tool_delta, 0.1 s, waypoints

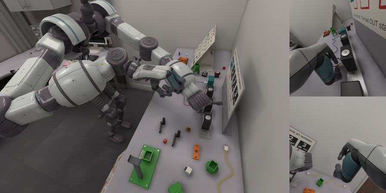R 76 364 392, 50 81 -29, 71 -58 -40, 7, tips 24 39 133, 26 78 135, 9 54 93. L 275 689 607, 16 98 10, -10 12 -99, 3, tips 25 -41 133, 26 -75 136, 8 -54 93. Base. Camera 1483, -7 67 74, 99 11 0

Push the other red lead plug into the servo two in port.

R500500500500500501499t500500500i500500500m500500500 L500501500499500500499t500500500i500500500m500499499 B500500500
